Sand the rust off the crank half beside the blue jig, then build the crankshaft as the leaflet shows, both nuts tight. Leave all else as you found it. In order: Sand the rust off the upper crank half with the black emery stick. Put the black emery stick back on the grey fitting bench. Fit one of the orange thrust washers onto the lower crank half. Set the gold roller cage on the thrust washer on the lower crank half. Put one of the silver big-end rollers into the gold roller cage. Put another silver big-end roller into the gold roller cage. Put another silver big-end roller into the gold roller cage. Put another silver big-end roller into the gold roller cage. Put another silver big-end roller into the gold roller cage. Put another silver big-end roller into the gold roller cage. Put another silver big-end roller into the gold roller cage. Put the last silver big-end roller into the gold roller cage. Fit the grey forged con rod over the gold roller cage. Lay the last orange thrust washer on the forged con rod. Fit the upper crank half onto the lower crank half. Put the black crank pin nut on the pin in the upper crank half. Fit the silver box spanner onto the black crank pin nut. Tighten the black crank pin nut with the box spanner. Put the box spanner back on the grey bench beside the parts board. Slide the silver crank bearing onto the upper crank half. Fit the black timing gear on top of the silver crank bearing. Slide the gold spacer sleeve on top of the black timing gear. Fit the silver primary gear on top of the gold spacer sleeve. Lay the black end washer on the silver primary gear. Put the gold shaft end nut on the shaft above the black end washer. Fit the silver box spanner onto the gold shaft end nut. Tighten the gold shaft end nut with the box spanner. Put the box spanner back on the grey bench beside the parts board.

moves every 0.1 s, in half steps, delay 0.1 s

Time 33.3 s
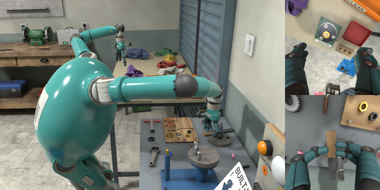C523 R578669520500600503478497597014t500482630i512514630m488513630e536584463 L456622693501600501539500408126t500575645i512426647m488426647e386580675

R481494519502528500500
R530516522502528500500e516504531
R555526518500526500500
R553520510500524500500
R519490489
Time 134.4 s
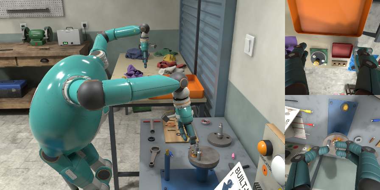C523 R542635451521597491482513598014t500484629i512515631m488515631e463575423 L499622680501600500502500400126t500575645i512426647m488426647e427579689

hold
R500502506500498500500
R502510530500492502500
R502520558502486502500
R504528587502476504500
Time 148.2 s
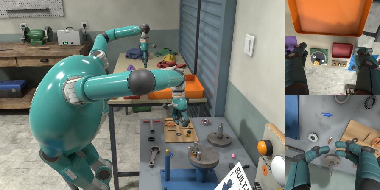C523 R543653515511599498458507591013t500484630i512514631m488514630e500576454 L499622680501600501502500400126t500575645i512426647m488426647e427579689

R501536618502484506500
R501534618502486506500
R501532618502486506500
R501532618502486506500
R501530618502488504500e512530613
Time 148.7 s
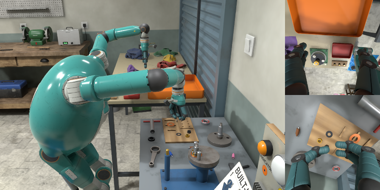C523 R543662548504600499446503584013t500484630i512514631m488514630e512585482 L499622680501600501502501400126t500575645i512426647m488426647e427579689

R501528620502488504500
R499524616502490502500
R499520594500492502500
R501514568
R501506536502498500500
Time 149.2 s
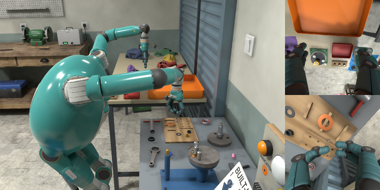C523 R543669579500600500437500578013t500484630i512514631m488514630e512594513 L499622680501600500502500400126t500575645i512426647m488426647e427579689

hold
hold
hold
R502516500
R502532500
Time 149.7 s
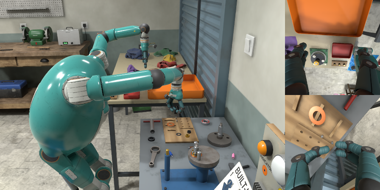C523 R543670583500600500437499577013t500484630i512514631m488514630e511596517 L499622680501600500502500400126t500575645i512426647m488426647e427579689

R502536498
R502532498
R500530500
R500524500
R500518500
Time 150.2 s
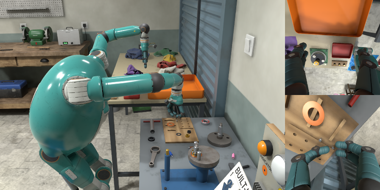C523 R544679583500600500437499577013t500484630i512514631m488514630e511601519 L499622680501600500502500400126t500575645i512426647m488426647e427579689

R500514500
hold
hold
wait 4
Rt500505500i500495500m500495500
hold
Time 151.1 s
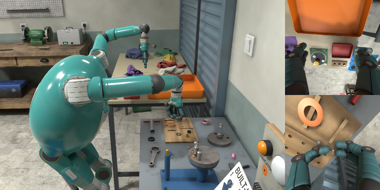C523 R544682583500600500437500577012t500485630i512514631m488514630e511603519 L499622680501600500502500400126t500575645i512426647m488426647e427579689

Ri500495500m500495500
Rt500504500i500494500m500495500
Rt500503500i500495500m500495500
Rt500504500i500495500m500498500
Rt500499499i500500499m500500499
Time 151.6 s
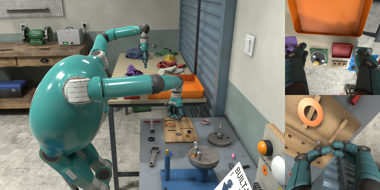C523 R544682583500600500437499577000t500490630i512507631m488509631e511603519 L499622680501600500502500400126t500575645i512426647m488426647e427579689

hold
hold
Rt500501500i500499500m500497500
Rm500498500
hold
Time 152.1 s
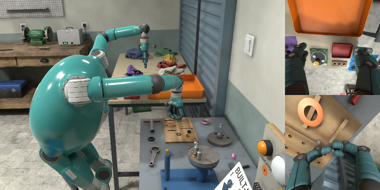C523 R544682583500600500437500577001t500490629i512507630m488509630e511603519 L499622680501600500502500400126t500575645i512426647m488426647e427579689

hold
R498486498
R499470488
R502454452500504498500
R500444418500508498500
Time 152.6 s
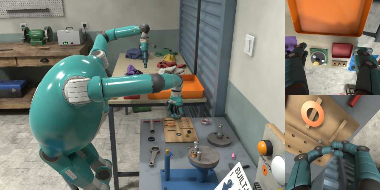C523 R543678582500600500437500577000t500490630i512506631m488508631e511600517 L499622680501600500502500400126t500575645i512426647m488426647e427579689

R501440400500510498500
R500446396498510498500
R500450394498510498500
R500452394498512498500
R500452394500514496500
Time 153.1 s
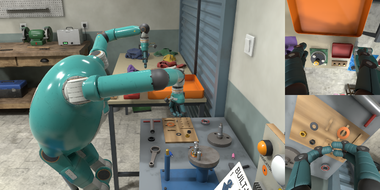C523 R544664556503600500443502582000t500490630i512506631m488508631e514587490 L499622680501600500502500400126t500575645i512426647m488426647e427579689

R500454392500514496500e471458404
R500456392498514498500
R500458392498514498500
R500462390498514496500
R502460390498516496500
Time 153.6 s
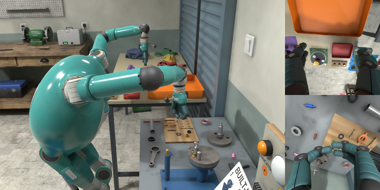C523 R543652527507600499455504589000t500490630i512506631m488508631e505577463 L499622680501600500502500400126t500575645i512426647m488426647e427579689

R500462392498516496500
R500464390498514496500
R500466390498514496500e439488433
R500468388496514496500e438488441
R500470388496512498500e442496448
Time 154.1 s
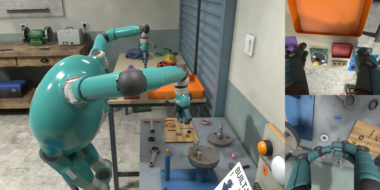C523 R543641497512599497468506595000t500490630i512506631m488508631e489573441 L499622680501600500502500400126t500575645i512426647m488426647e427579689

R500472386498510498500e440502449
R500480386498510498500e439504453
R500484390498510498500
R501490408498508498500
R501498434498504498500
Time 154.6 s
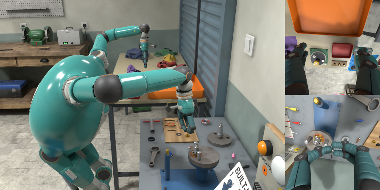C523 R543635466514599495478508597000t500490630i512506631m488508631e473573428 L499622680501600500502500400126t500575645i512426647m488426647e427579689

R501502466
R501500490
hold
hold
R500524500500500496500
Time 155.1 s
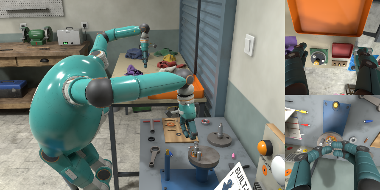C523 R543634457514599494480509598000t500490630i512505631m488508631e469574426 L499622680501600500502500400126t500575645i512426647m488426647e427579689

R498548500501498492500
R496558500503498492500
R498552500503498492500
R502536498
R504520498
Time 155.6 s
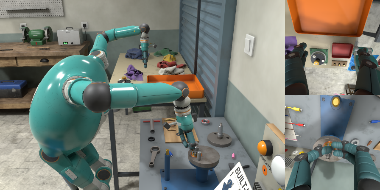C523 R543646457520598495479509597000t500490630i512505631m488508631e467577424 L499622680501600500502500400126t500575645i512426647m488426647e427579689

R506508498500500498500
R506504498
R506502498
R504502498
R502502500
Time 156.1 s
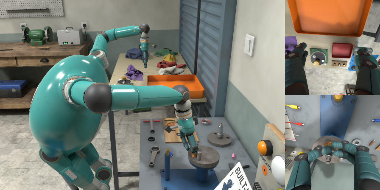C523 R545648456521598495479509597000t500490630i512505631m488508631e468578424 L499622680501600500502500400126t500575645i512426647m488426647e427579689

hold
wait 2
Rm500499500
Rt500499500i500501500m500501500
Rt500497500i500503500m500502500
Rt500496500i500504500m500504500
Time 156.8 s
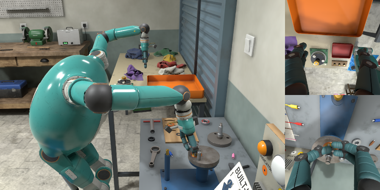C523 R545649456521598495479509597001t500490630i512506631m488509631e468578424 L499622680501600500502500400126t500575645i512426647m488426647e427579689

Rt500495500i500505500m500505500
Ri500507500m500505500
hold
hold
Rm500500499
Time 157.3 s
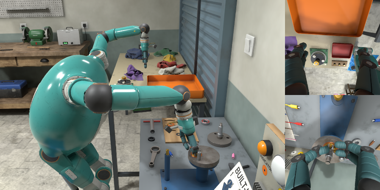C523 R545648456521598495479509597012t500484630i512513631m488514631e468578424 L499622680501600500502500400126t500575645i512426647m488426647e427579689

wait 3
R500496500
R500492500
R494494498496504500500
R488500497492506501500
R490506493494504502500
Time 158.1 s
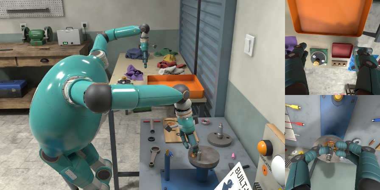C523 R544647456521598494480510598013t500484630i512514631m488514630e468578424 L499622680501600500502500400126t500575645i512426647m488426647e427579689

R497510490
R497510488
R495504488
R495502488
R497500490
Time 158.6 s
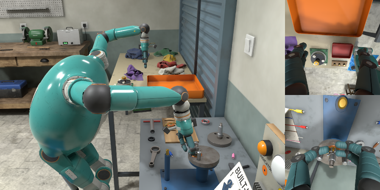C523 R543649454520597491482513598013t500484630i512514631m488514630e466578423 L499622680501600500502500400126t500575645i512426647m488426647e427579689

R499500488
R501500488
R498498496
R498492502
R498476504
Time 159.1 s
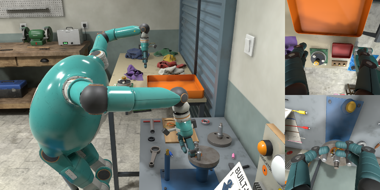C523 R542649451520597491482513598013t500484630i512514631m488514630e465578422 L499622680501600500502500400126t500575645i512426647m488426647e427579689

R500460502
R500440500
R500430500e494482504
R500452502
hold
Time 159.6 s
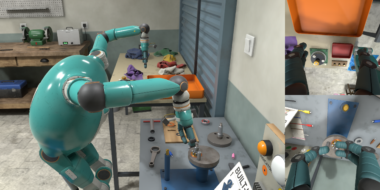C523 R542637451521597491482513598013t500484630i512514631m488514630e463576423 L499622680501600500502500400126t500575645i512426647m488426647e427579689

hold
hold
R500524504
R499546510
R501558514
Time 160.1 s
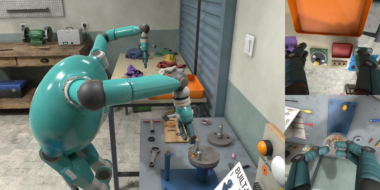C523 R542636452521597491482513598013t500484630i512514631m488514630e464575423 L499622680501600500502500400126t500575645i512426647m488426647e427579689

R501554514
R499538508
R500522502
R500514494
R501510490
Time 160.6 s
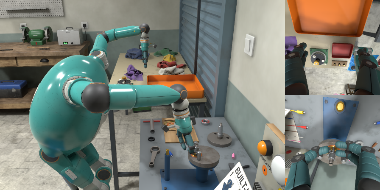C523 R542648454520597491482513598013t500484630i512514631m488514630e466578423 L499622680501600500502500400126t500575645i512426647m488426647e427579689

R501506490
R501504492
R501502492
R501500492
R500500494
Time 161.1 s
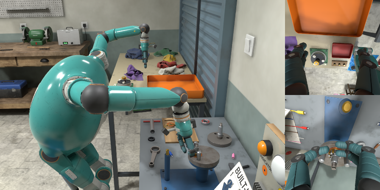C523 R542650452520597491482513598013t500484630i512514631m488515630e465578423 L499622680501600500502500400126t500575645i512426647m488426647e427579689

R500500494
R500496498
R498490502
R498476504
R498462502
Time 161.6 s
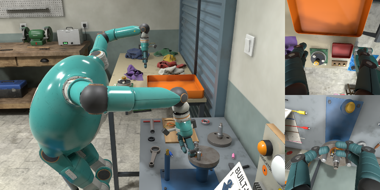C523 R542649451520597491482513598013t500484630i512514631m488514630e465578423 L499622680501600500502500400126t500575645i512426647m488426647e427579689

R500440500
R500430500
R500452500
hold
hold
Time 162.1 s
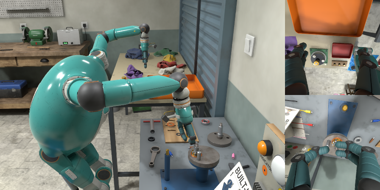C523 R542635452521597491482513598013t500484630i512514631m488514630e463576423 L499622680501600500502500400126t500575645i512426647m488426647e427579689

hold
R500508528500494500500e512494507
R502518560500490502500e525490514
R504524587502484504500
R502530602502480504500
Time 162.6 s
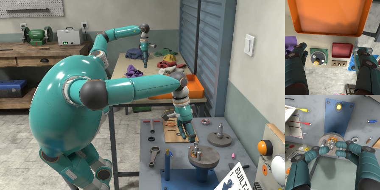C523 R542637458520598492478513597013t500484630i512514631m488514630e466575424 L499621680501600500502500400126t500575645i512426647m488426647e427579689

R502534608502474504500
R502534610502472504500
R502534610502470506500e567502549
R504534609502468506500e566500555
R504534609501466508500e568508561
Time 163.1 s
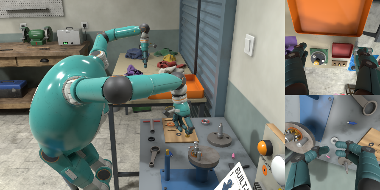C523 R542646487517599497455510589013t500484630i512514631m488514630e483575434 L499622680501600501502500400126t500575645i512426647m488426647e427579689

R502534608501464508500e564512563
R502536608501464508500e563516571
R502532608500464506500e560516579
R502534610500464506500e556520584
R504534611500464506500
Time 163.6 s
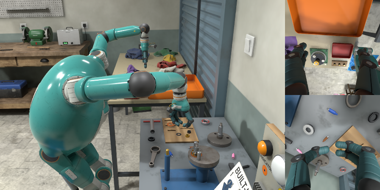C523 R543655516510600502428506569013t500484630i512514631m488514630e500578453 L499622680501600500502500400126t500575645i512426647m488426647e427579689

R504532609498466506500
R502530610498468506500
R502532610498470504500
R502530610498472504500
R502528610498474504500
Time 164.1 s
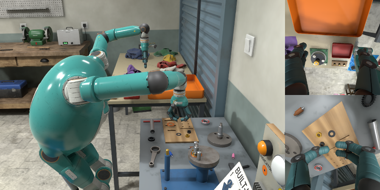C523 R544664547503600501410502543013t500484630i512514631m488514630e512586480 L499622680501600501502500400126t500575645i512426647m488426647e427579689

R502526606498478502500
R501520588500484502500
R501512564500490500500
R500506532500494500500
hold
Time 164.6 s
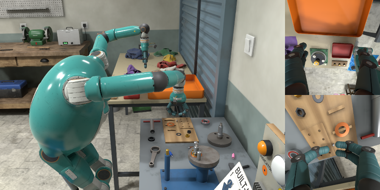C523 R544670572500600500404500526013t500484630i512514631m488514630e514594506 L499622680501600500502500400126t500575645i512426647m488426647e427579689

hold
R502500498
R502502500
R500516500
R500530498
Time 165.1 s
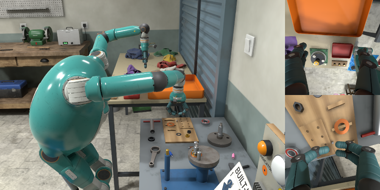C523 R545670573500600500403500525013t500484630i512514631m488514630e514595507 L499622680501600500502500400126t500575645i512426647m488426647e427579689

R500536498
R500532500
R500528500
R500524500
R500518500
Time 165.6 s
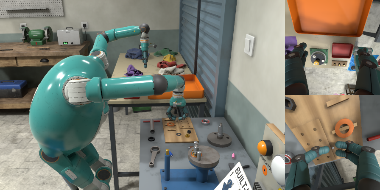C523 R545678573500600500403500525013t500484630i512514631m488514630e514600508 L499622680501600500502500400126t500575645i512426647m488426647e427579689

R500512500
R500506500
hold
R500500500
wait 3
R500500502
hold
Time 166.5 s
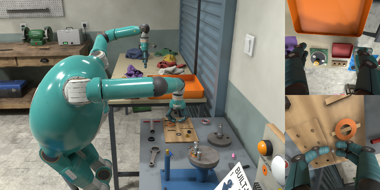C523 R544681573500600500403500525013t500484630i512514631m488514630e514601508 L499622680501600500502500400126t500575645i512426647m488426647e427579689

hold
hold
Rt500506500i500495500m500495500
hold
Ri500495500
Rt500504500i500495500m500495500
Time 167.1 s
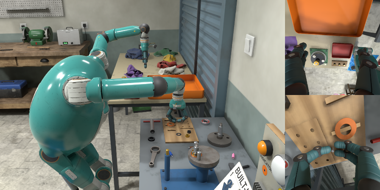C523 R544681573500600500403500525005t500489630i512511631m488511630e514602509 L499622680501600500502500400126t500575645i512426647m488426647e427579689

Rt500504500i500495500m500495500
Rt500499500i500495500m500498500
Rt500499499i500500499m500500499
hold
Rt500502498i500501499m500498499
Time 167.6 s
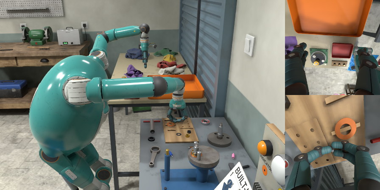C523 R544681573500600500403500525001t500489630i512506630m488509631e514601509 L499622680501600500502500400126t500575645i512426647m488426647e427579689

Rt500502499
hold
hold
R500486496
R499468486500504498500
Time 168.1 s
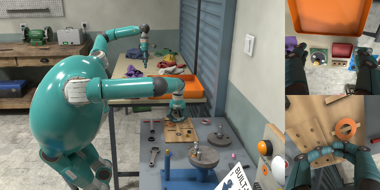C523 R544681573500600500403500525000t500490629i512507630m488508631e514602509 L499622680501600500502500400126t500575645i512426647m488426647e427579689

R500450452502510498500e506452444
R500440418502516498500
R500438398502522498500
R498444394502526498500
R500444394502530498500
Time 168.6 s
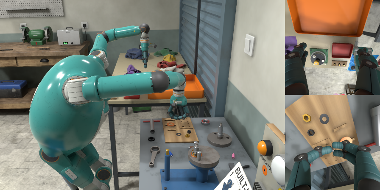C523 R544667554502600501408501539000t500490629i512507630m488508631e514590491 L499622680501600500502500400126t500575645i512426647m488426647e427579689

R500446392500532498500
R498450390500534496500
R498452390500536496500
R498452390500538496500
R500454390500538496500e446468418
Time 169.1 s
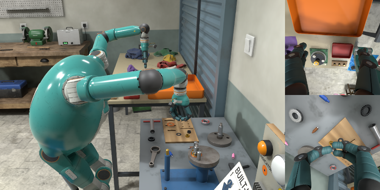C523 R544653525507600502425504566000t500490629i512507630m488508631e506579463 L499622680501600500502500400126t500575645i512426647m488426647e427579689

R500456390500536496500
R498460390500536496500
R498460388500536496500
R498462386498534496500
R498466386498532496500
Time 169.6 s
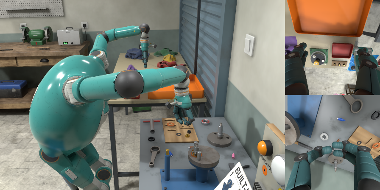C523 R543641494512599499452506587000t500490629i512507630m488508631e489574441 L499622680501600500502500400126t500575645i512426647m488426647e427579689

R500470386498530496500e437494451
R501474384498528498500e439496457
R498480386498524498500e445502464
R499492406498516498500
R501496434498510498500
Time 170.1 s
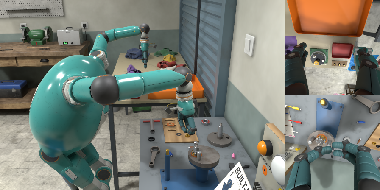C523 R543635463514599495476508597000t500490629i512507630m488508631e472573428 L499622680501600500502500400126t500575645i512426647m488426647e427579689

R501500466498506500500
R499500490
hold
hold
R500522500502500498500
R500546500504500496500
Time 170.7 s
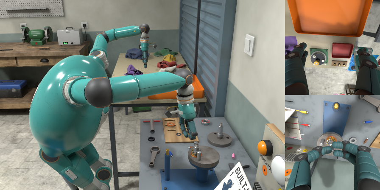C523 R543634457514599494479509597000t500490629i512507630m488508631e468574426 L499622680501600500502500400126t500575645i512426647m488426647e427579689

R500558500506500494500
R500554500506500494500
R500538498504500496500
R502520498
R506508498
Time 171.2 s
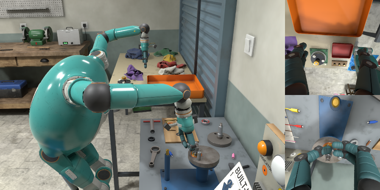C523 R543647457518598498479505598000t500490629i512507630m488508631e467577424 L499622680501600500502500400126t500575645i512426647m488426647e427579689

R508502499
R506502498
hold
R502502498
R502502500
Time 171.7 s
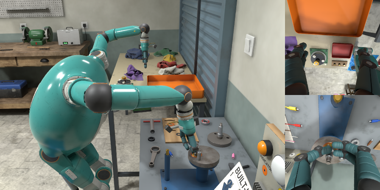C523 R544648456518598499479505598000t500490629i512507630m488508631e468578424 L499622680501600500502500400126t500575645i512426647m488426647e427579689

hold
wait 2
Rt500501500m500499499
Rt500499500m500499500
Rt500498500i500502500m500502500
Rt500497500i500503500m500503500
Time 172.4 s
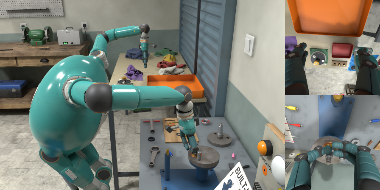C523 R545648456518598499479505598000t500490629i512507630m488508631e468578424 L499622680501600500502500400126t500575645i512426647m488426647e427579689

Rt500496500i500505500m500505500
Rt500496500i500506500m500505500
hold
Ri500503501
Ri500502501
